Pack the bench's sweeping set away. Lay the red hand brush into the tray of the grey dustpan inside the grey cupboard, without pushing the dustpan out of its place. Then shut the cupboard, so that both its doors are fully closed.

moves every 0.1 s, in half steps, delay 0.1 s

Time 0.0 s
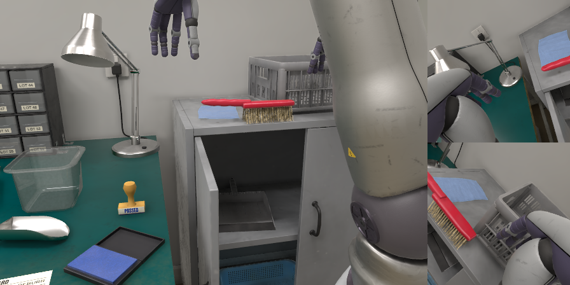C517 R580522493500600500449500586106t516488636i528615637m505616638r482616634 L482505436500600500551499414106t517512636i528385637m506384638r482384634

hold
R492502494501500498500t500506501i499494501m500494500r501494500
R478502486504502498500t500511501i499489501m500488500r501488500
R455506476508504496500t500511501i499488500m500488500r501488500
R434510467512504494500t500511500i499490500m500488500r501489500
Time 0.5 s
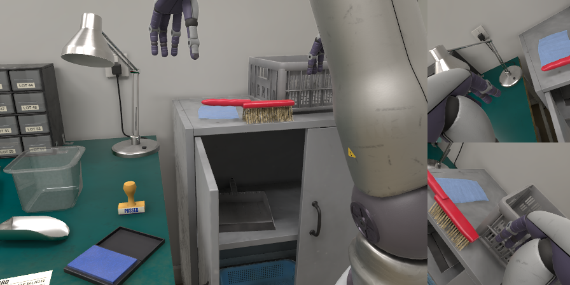C517 R575522490501600503451498587090t517498637i527604638m506605638r483605634 L482505436500600500551499414106t517512636i528385637m505384638r482384634

R418514465515504494500t500504500i500499500m500499500r500495500
R409516468516506495500t500515501i500494501m500496500r500496500
R403520478519506495500t500502500i500497500
R402524490522506497500t500508500i500496500m500496500
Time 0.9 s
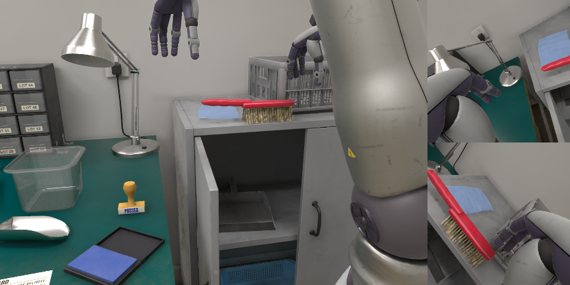C517 R556526484507599515454490588072t517510638i527597639m505599638r484599634 L482505436500600500551499414106t517512636i528385637m506384638r482384634

R407528509524508498500t500496499i500502499
R417530532524510498500t500501500i500500499m500498500
R433532552523510500500t500495500m500500499
R446530564522508501500t500497500m500501500
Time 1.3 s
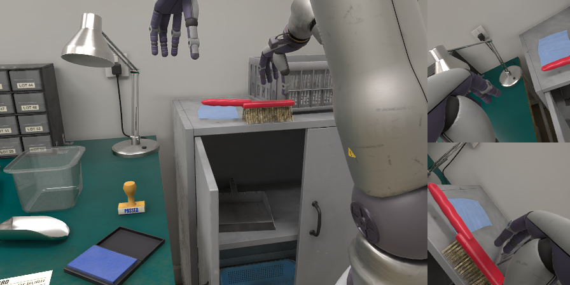C517 R538532491511594532460475588073t517508637i527597638m505597638r484598634 L482505436500600500551499414106t517512636i528385637m505384638r482384634

R464524560519506502500m500501500
R476516545513506503500
R489508527
R496504512503500500500
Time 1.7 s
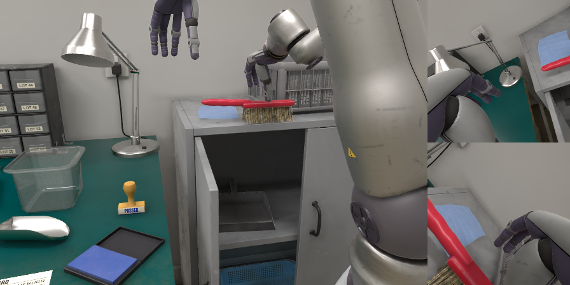C517 R532536501511591540464466587076t516506637i527597638m506598638r484598634 L482505436500600500551499414106t517512636i528385637m505384638r482384634

hold
hold
R500502500t500499499i500498500
R500512500t500503499i499494500m500495500r500495500
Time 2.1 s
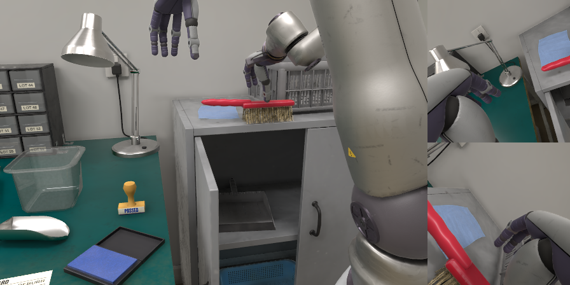C517 R532536501511591541463466587076t516505637i527597638m505598638r484598634 L482505436500600500551499414106t517512636i528385637m505384638r482384634

R503524500t500504500
R504536498t500506500i500495500m500495500r500495500
R502542497500500503500t500502500i500499500m500499500r500496500
R501536498t500507500i500496500m500498500
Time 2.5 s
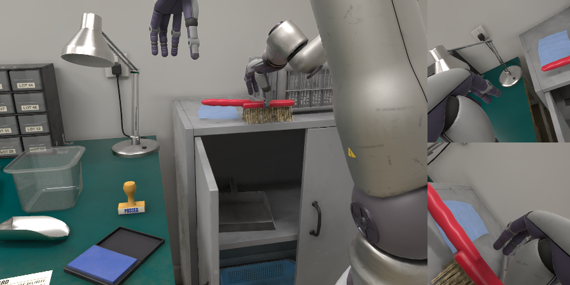C517 R532543501511591541464465587065t517510637i526590638m505593638r485592634 L482505436500600500551499414106t517512636i528385637m505384638r482384634

R500524500t500502500i500499500m500498500
R500512500t500505500i500497500r500499500
Rt500499500i500501500m500498500
Rt500499500
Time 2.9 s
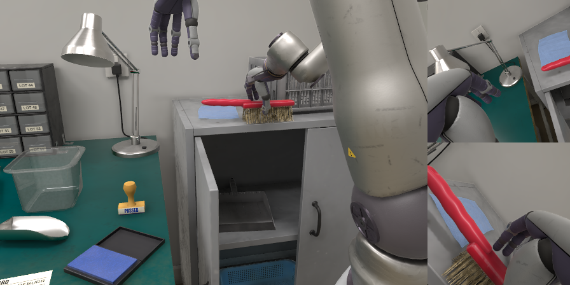C517 R532546501510591541464465587060t517514637i526589638m505590638r485591634 L482505436500600500551499414106t517512636i528385637m505384638r482384634

hold
Rt500503500i500497500m500497500r500497500
Rt500505500i500495500m500495500r500495500
Rm500495500r500495500
Rt500504500i500496500m500495500r500495500
Rt500504500i500495500m500495500r500495500
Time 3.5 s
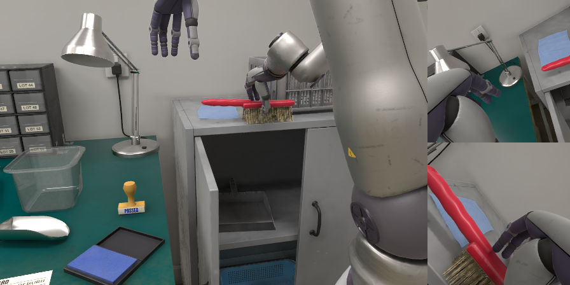C517 R532546501510591541464465587051t517518637i526585638m506585638r485586634 L482505436500600500551499414106t517512636i528385637m506384638r482384634

Rt500504500m500495500r500495500
Rt500504500i500496500m500495500r500494500
Rt500504500i500496500m500495500r500494500
Rt500504500i500496500m500495500r501494500
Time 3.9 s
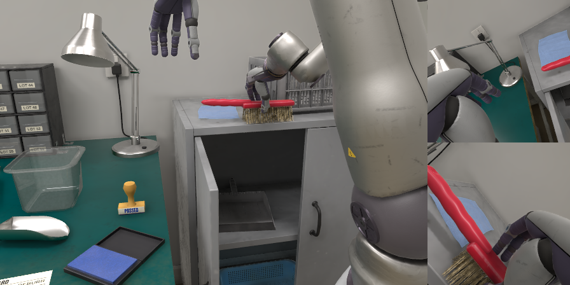C517 R532546501510591541464465587040t517522637i525579638m506578638r486579634 L482505436500600500551499414106t517512636i528385637m506384638r482384634

Rt500504500i500496500m500495500r501494500
Rt500499500i500496500m500495500r501494500
Ri500501500m500498500r501494500
Rt501512498i500495499m500498499r500499500
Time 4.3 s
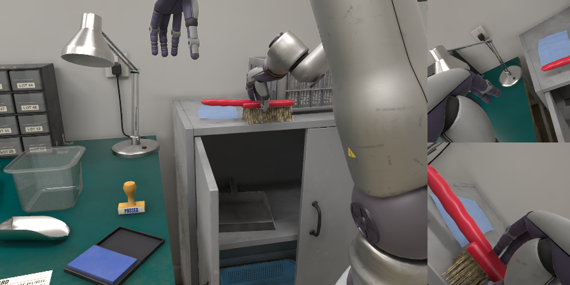C517 R532546501510591541464465587035t517523637i525576638m506573638r486571634 L482505436500600500551499414106t517512636i528385637m505384638r482384634

Rt502525494i499489497m500496498
R501500498t502533490i499483495m500492497
R500486493500504500500t502530490m500491496r500496498
R503472482500506500500t502529491i499482495m500489496r501492497
